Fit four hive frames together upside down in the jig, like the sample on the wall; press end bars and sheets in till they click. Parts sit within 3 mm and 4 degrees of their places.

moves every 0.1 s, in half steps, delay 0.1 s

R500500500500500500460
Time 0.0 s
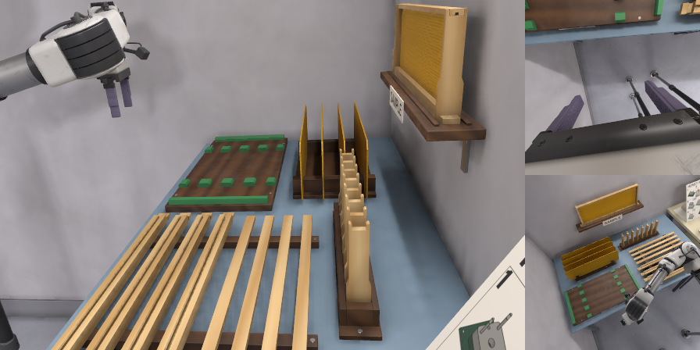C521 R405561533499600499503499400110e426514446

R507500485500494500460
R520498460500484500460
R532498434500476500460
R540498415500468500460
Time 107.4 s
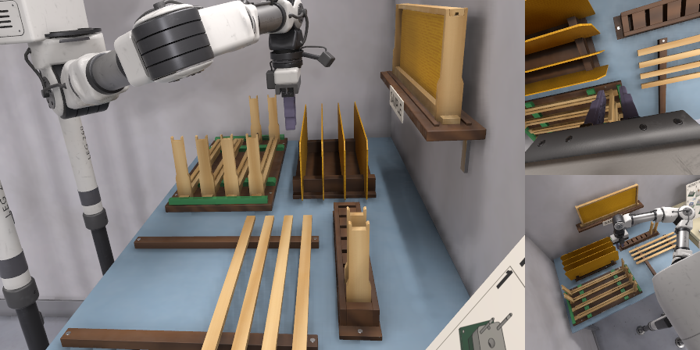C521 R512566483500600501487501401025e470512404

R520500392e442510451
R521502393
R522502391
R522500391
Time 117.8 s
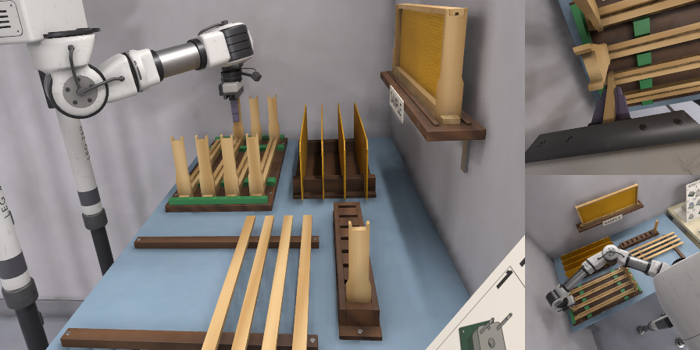C521 R472591607500600499488499401009e482523517

R500504500
hold
R500504500500500500500
hold
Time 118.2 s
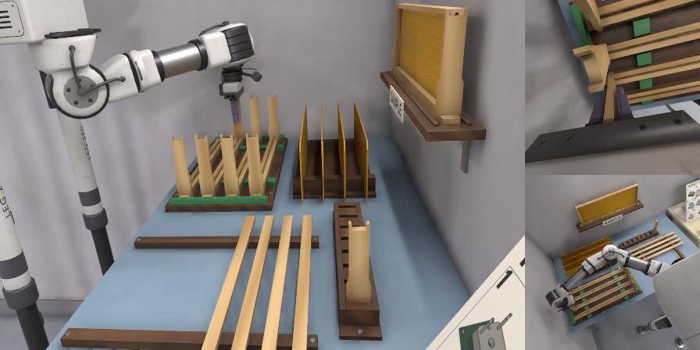C521 R472591607499600499488499401022e482524517

R500494500
R500472500
R500446500e496466499
R500426500
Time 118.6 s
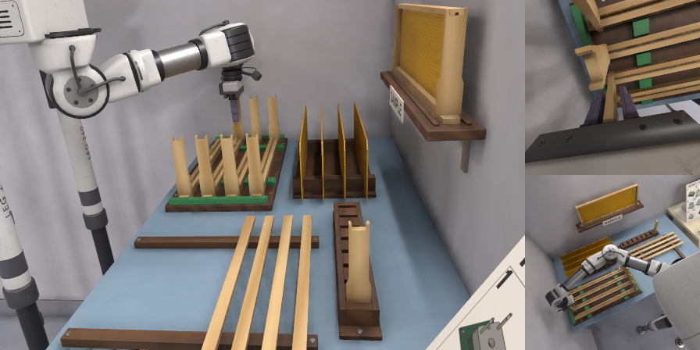C521 R472589607499600499487499401025e482523517

R500416500
R504418485
R508426466
R515454434e527464438
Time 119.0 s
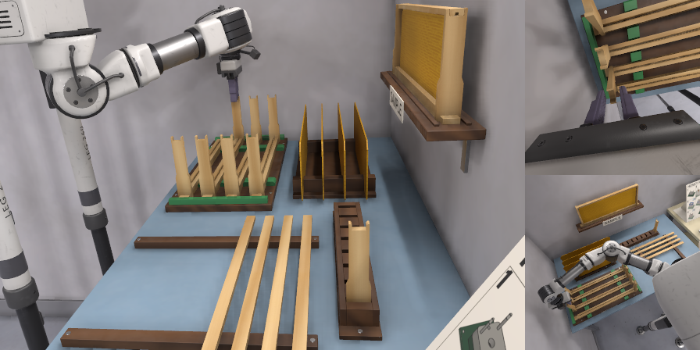C521 R473572605499600499488499401025e482514515

R522482406e540472407
R527498392e542482396
R528502391e536488394
R527504392e528492393
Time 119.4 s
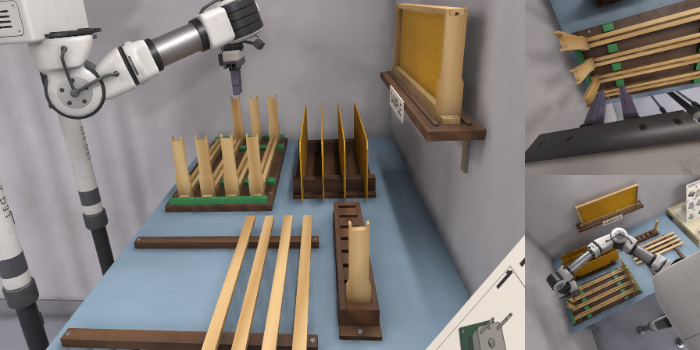C521 R477565587500600500488500401025e489508497

R525502391e521494393
R526502389e514494390
R526502389e506496389
R527502392e501500390
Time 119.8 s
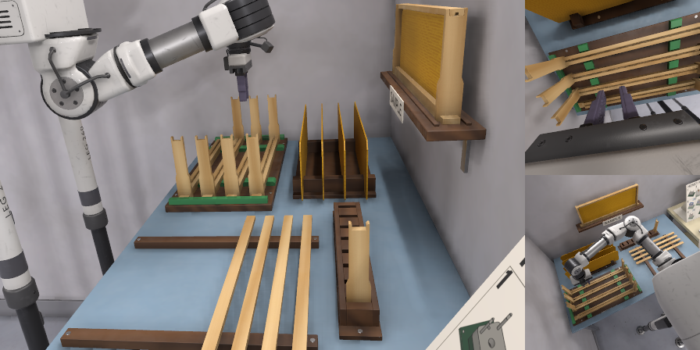C521 R483566564500600500488500401025e494506473

R527502392e492500391
R527502392e485502391
R525500391e478506393
R525500391e471508393
